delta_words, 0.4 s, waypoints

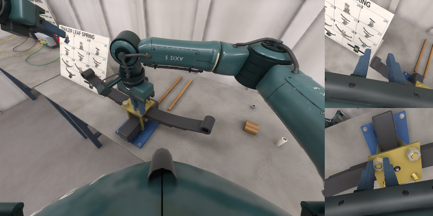R -81 331 293, 0 100 0, -81 0 59, 18. L -335 132 435, 14 66 74, 98 0 -18, 32. Base. Head 0 48. Camera 483, 0 74 67, 100 0 0

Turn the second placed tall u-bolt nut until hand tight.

R left 1 near 1 cw 54 close 18 L right 0 B500500500 E500499
